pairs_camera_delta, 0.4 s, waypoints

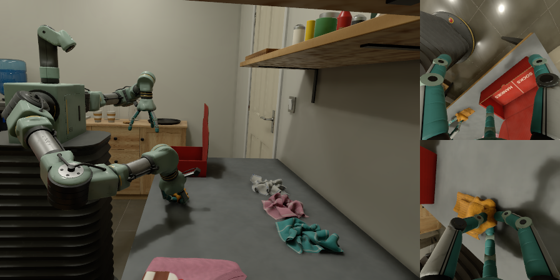R -116 212 1051, 11 66 74, -20 75 -63, 13, tips 0 -13 148, 15 9 147, -11 7 148. L -326 -63 1467, -4 98 20, 17 -19 97, 142, tips 0 82 147, 71 -41 147, -71 -41 147. Base. Camera 443, 4 -98 -20

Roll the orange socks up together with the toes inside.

R: position x=+1 y=+1 z=+4 rotation rx=-0.2 ry=+0.0 rz=+0.2 grip=-13 thumb thumb_x=+0 thumb_y=+3 thumb_z=-1 index index_x=-5 index_y=-3 index_z=-1 middle middle_x=+4 middle_y=-2 middle_z=-1 | L: position x=+0 y=+0 z=+0 rotation rx=-0.2 ry=+0.0 rz=+0.1 | base forward=+0 left=+0 turn_left=+0.0
